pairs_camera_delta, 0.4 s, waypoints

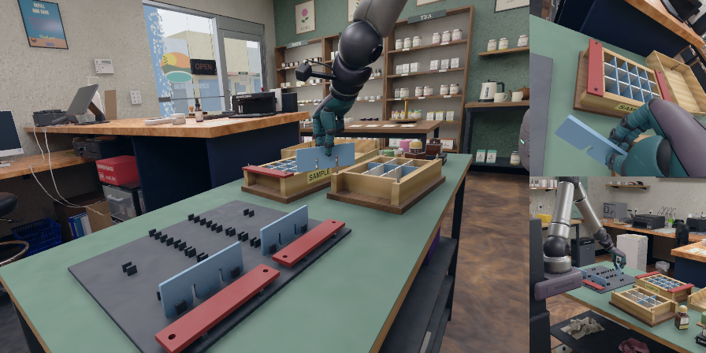R 144 -62 682, 8 96 26, -26 -23 94, 0, tips 15 40 124, 23 55 125, 6 55 125, -10 41 58, -20 39 55. Base. Camera 291, -8 -96 -26

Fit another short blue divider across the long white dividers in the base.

position x=+125 y=-34 z=+89 rotation rx=+2.8 ry=+28.4 rz=+7.3 grip=+1 thumb thumb_x=+1 thumb_y=+13 thumb_z=-4 index index_x=-1 index_y=-6 index_z=-2 middle middle_x=+0 middle_y=-6 middle_z=-3 ring ring_x=+0 ring_y=+0 ring_z=+0 little little_x=+0 little_y=+1 little_z=+1 | base forward=+0 left=+0 turn_left=+0.0
